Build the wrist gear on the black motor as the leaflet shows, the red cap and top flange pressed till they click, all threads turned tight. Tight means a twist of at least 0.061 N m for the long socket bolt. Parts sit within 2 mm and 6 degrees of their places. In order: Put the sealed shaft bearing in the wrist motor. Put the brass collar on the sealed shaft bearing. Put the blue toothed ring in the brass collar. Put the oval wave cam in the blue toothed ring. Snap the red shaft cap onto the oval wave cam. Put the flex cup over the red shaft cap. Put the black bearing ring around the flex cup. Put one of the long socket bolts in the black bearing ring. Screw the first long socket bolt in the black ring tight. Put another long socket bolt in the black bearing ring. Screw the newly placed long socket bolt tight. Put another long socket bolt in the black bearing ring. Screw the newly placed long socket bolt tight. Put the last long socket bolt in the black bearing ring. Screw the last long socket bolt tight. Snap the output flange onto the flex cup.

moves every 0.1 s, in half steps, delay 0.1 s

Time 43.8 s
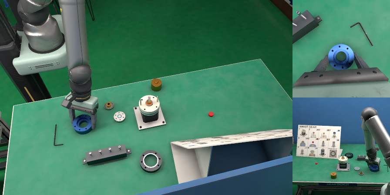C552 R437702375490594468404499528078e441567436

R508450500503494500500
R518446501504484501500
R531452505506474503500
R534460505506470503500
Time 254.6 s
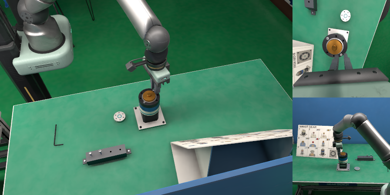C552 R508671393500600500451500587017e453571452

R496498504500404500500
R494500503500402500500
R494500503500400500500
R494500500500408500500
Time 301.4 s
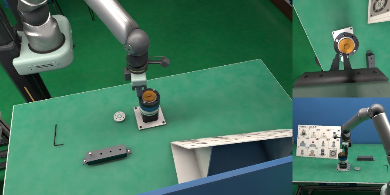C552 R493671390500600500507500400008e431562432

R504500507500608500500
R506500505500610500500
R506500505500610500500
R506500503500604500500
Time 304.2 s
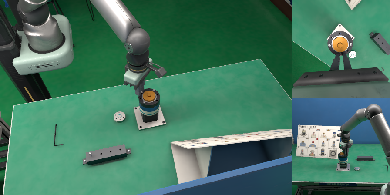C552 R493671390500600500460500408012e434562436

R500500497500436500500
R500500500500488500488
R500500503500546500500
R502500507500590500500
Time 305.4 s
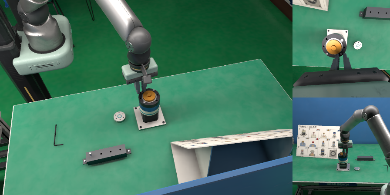C552 R495671391500600500408500462017e438562441

R494500495500392500500
R496500493500388500500
R498500493500388500500
R500500494500396500500
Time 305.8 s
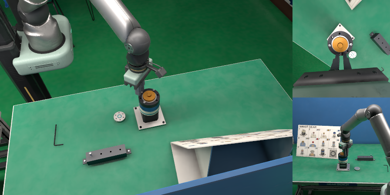C552 R493671390500600500471500404012e433562434

R500500497500438500500
R499500499500488500488
R500500503500544500500
R500500506500590500500
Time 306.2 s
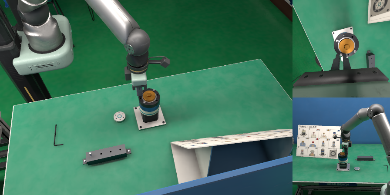C552 R493671390500600500507500400007e432562433

R502500507500608500500
R503500506500612500500e515500522
R504500504500612500500
R506500503500602500500
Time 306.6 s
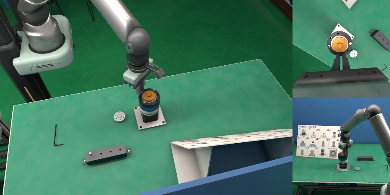C552 R494671391500600500435500424007e435562438

R504500501500564500500
hold
hold
hold
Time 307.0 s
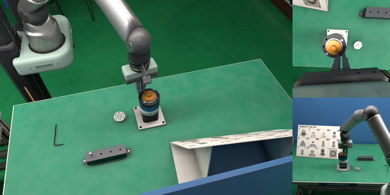C552 R495671392500600501407500464007e438562441

R497500497500452500510
R494500497500404500505
R494500495500390500500
R497500494500390500500
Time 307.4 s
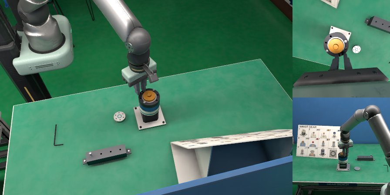C552 R494671391500600501426500433012e436562439

R497500494500390500500
R497500494500396500500
R498500496500436500500
R501500499500486500488
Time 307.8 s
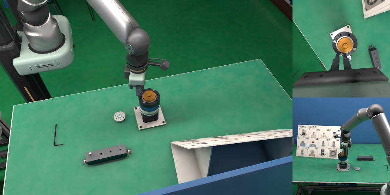C552 R493671390500600500500500400012e432562433

R502500504500546500500
R502500507500592500500
R503500506500608500500
R504500507500610500500
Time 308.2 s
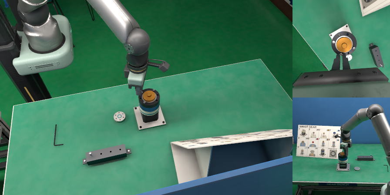C552 R493671390500600500473500404007e433562435

R506500505500612500500
R506500503499604499500
R504500501499564499500
R501498499500514500510
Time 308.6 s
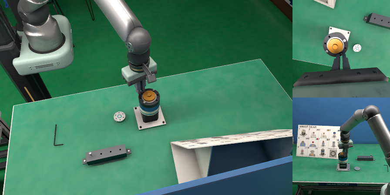C552 R495671392500600500408500461007e438562442

R497498497500458500505e487498482
R496500496500414500500
R494500495500396500500
R497500494500394500500
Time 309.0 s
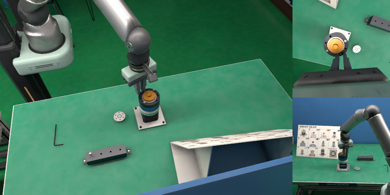C552 R494671391500600500424500435012e436562439

R497500494500394500500
R500500494500402500500
R500500497500440500500
R500500500500488500488
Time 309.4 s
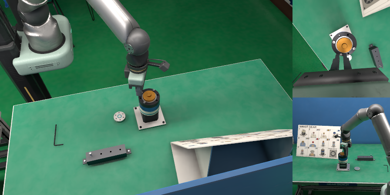C552 R494671390500600500493500400012e432562433

R500500503500540500500
R502500504500580500500
R503500506500598500500
R504500504500600500500
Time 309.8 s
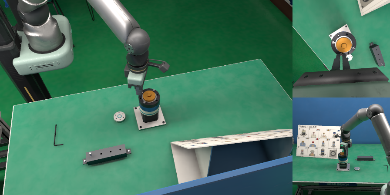C552 R494671390500600500471500404007e433562435

R504500504500598500500
R504500501500592500500
R503500500500556500500
R501500499500512500510
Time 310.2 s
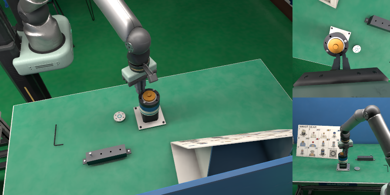C552 R494671391500600501413500450007e437562440

R497498497500460500505
R496498496500418500500
R496500496500404500500
R498500496500400500500
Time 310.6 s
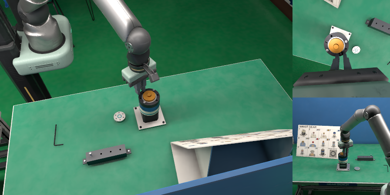C552 R494671391500600501428500431012e436562439

R498500496500400500500
R498500496500408500500
R500500497500444500500
R501500499500490500488
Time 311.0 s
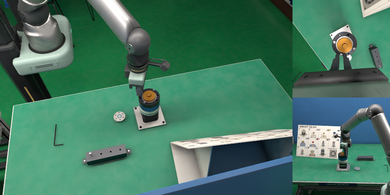C552 R494671390500600500494500400012e432562434

R501500501500540500500e502498504
R502500504500580500500
R502500504500598500500
R503500506499600499500
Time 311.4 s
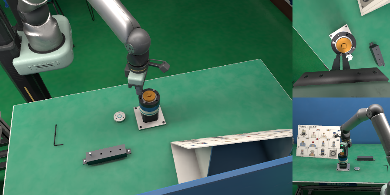C552 R494671390500600501471500404007e433562435

R504500504499598499500
R503500503500592500500
R501500501500556500500
R500500500500512500510
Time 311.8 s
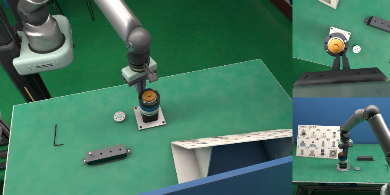C552 R494671391500600500413500450007e437562440

R499500499500462500505
R497500497500420500500
R496500496500402500500
R496500496500400500500
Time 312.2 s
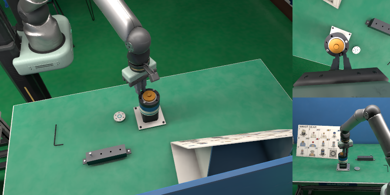C552 R494671391500600500427500431012e436562439

R497500494500402500500
R498500496500408500500
R500500497501444501500
R501500499500482500500
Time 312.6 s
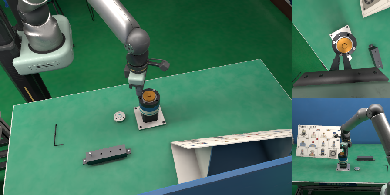C552 R494671390500600500494500400012e432562433

R500500500
hold
R500500500500500500488
hold
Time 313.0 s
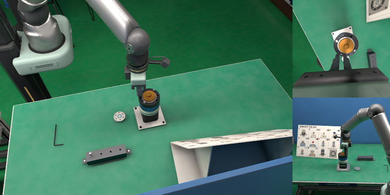C552 R494671390500600500502500400012e432562433

R500500500
hold
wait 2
R500500503500544500500
R502500504500580500500
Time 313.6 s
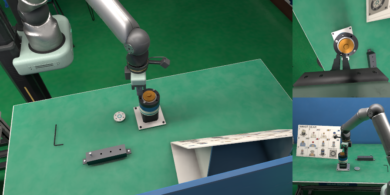C552 R494671390500600500498500400007e432562433

R502500504500556500500
hold
R500500500500502500500
hold
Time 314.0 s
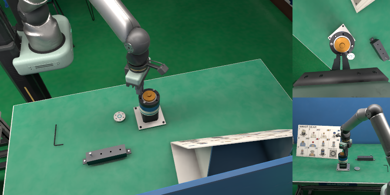C552 R494671390500600500464500407006e434562436

R500500500501506501500
R501500501500542500500
R502500504500572500500
R501500501500554500500
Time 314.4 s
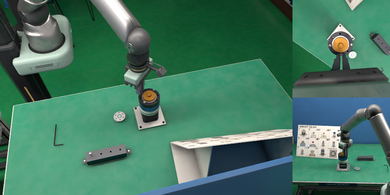C552 R494671391500600500445500417006e435562437

hold
R500500500
hold
R500500500500508500500
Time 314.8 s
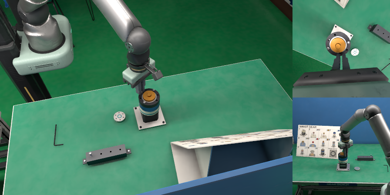C552 R494671391500600500432500426006e436562439

R501500501500544500500e503500503
R503500503500574500500
R501500501500554500500
hold
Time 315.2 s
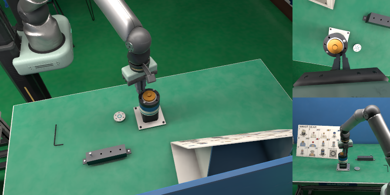C552 R495671391500600500410500456007e437562440

hold
R500500500500502500500
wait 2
R500500500500500500510
R500500500500500500506
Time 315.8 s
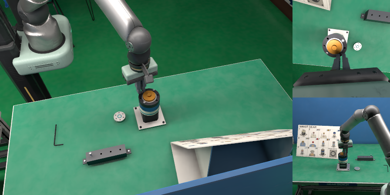C552 R495671391500600500410500457017e437562440

hold
hold
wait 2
R497472497
R494448492500498500500
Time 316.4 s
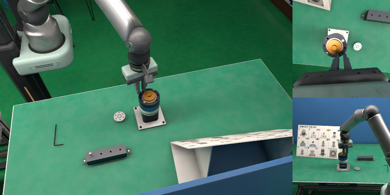C552 R495671391500600500410500457013e437562440

R485452481500496500500
R474474467500492500508
R457502446500486500500
R444526431500484500500
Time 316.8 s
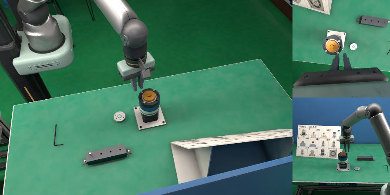C552 R491662387500600500411500454015e433559440

R438540423500482500500
R437540424500480500500
R436540423500482500500
R437542421500482500500
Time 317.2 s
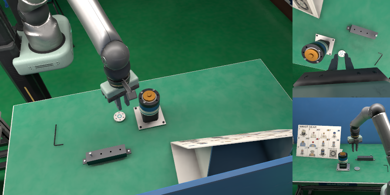C552 R478669371500600500418500442021e430562430

R437540421500480500500
R437540424500480500500
R437540424500482500500
R440540427499484501500
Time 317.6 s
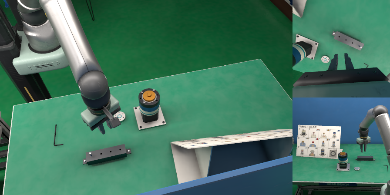C552 R464678353500600501428501431021e427568418

R452530441497486500500
R468520458499490499500
R484510479
hold
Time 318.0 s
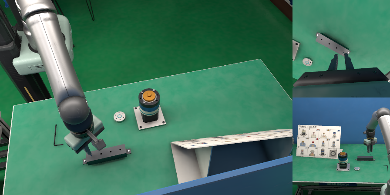C552 R453685340500600500436500423021e423575408

hold
hold
hold
R500514500500498500500
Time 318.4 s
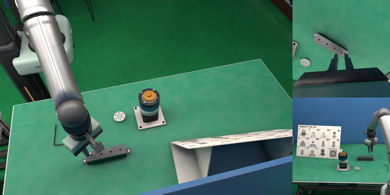C552 R453685339500600500436500423021e422575407

R499528499
R499532499
R500526500
R500514500
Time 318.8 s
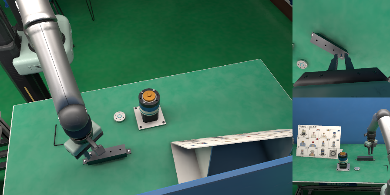C552 R452691339500600500437500423021e423578405

R500504500
hold
hold
R500500500500500500479
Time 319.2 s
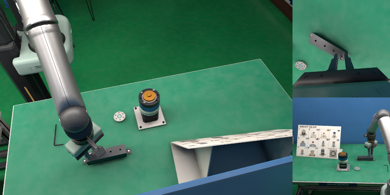C552 R452692339500600500437500423021e424579405

hold
hold
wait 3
R500472500
R501442501
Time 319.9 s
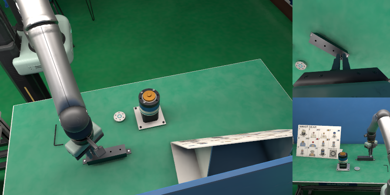C552 R452692339500600500437500423007e424579405

R509418505500498500500
R519410512500496500500
R539418529500490500500
R559436542501486501500
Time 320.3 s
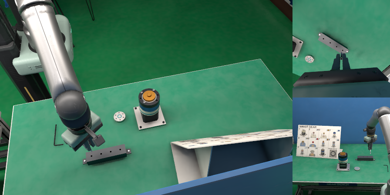C552 R454676340501600500438500422007e421571411

R572456549501482501500
R578472554500480500500
R581476560500480500500
R581478560500482500500
